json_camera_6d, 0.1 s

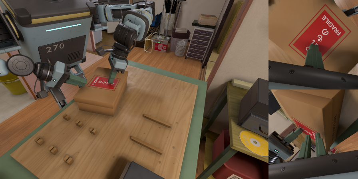R -223 -30 575, 71 24 66, -68 46 57, 12. L -108 -43 616, -36 78 51, -32 -61 72, 0. Base. Camera 477, 4 -77 -64
{"right": {"position": [-0.223, -0.030, 0.575], "rotation": [0.171, 0.854, -0.492, -0.680, 0.463, 0.568], "gripper": 0.012}, "left": {"position": [-0.108, -0.043, 0.616], "rotation": [-0.878, -0.095, -0.469, -0.320, -0.612, 0.723], "gripper": 0.000}, "base": [0.000, 0.000, 0.000]}

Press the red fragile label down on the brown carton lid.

{"right": {"position": [-0.220, -0.030, 0.576], "rotation": [0.182, 0.846, -0.501, -0.677, 0.477, 0.560], "gripper": 0.012}, "left": {"position": [-0.107, -0.039, 0.619], "rotation": [-0.879, -0.092, -0.468, -0.319, -0.615, 0.721], "gripper": 0.000}, "base": [0.000, 0.000, 0.000]}
